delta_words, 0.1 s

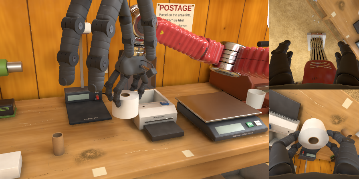R -20 286 672, -16 97 16, -71 0 -71, 70, tips 19 -45 147, 18 42 147, -18 41 147, -18 -43 147. L -21 77 298, 0 100 0, 43 0 90, 126, tips 18 74 147, 18 -74 147, -18 -74 147, -18 74 147. Camera 1243, 1 36 93, 100 -3 0

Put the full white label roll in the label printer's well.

R right 19 down 2 away 48 cw 6 close 15t500508499i500483498m500484498r500519498 L right 0 tipaway 0
